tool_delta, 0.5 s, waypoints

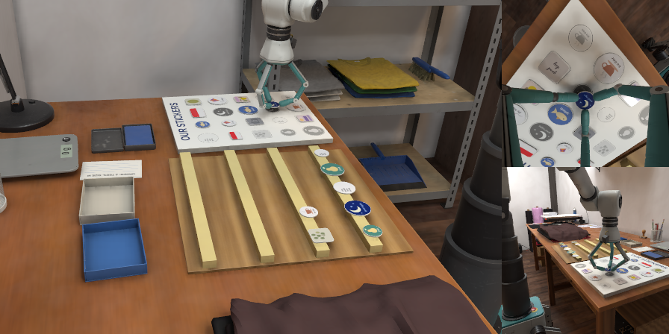R 91 626 1377, 0 100 -1, 49 -1 -87, 28, tips 0 -20 166, 19 11 168, -18 10 167. Base. Camera 636, 3 50 87, 100 -6 0

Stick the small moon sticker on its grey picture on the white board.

R503493516500500500485t500507497i490495496m509495496 B500501500
